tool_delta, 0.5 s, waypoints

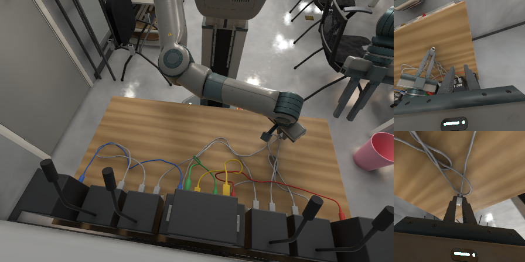R 332 653 387, 35 91 22, -54 0 84, 17. L 466 504 369, -14 89 -44, 95 -1 -31, 30. Base. Camera 693, 0 85 52, 100 0 0

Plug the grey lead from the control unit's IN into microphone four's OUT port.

R510616442504500509483 L500500500 B500500500
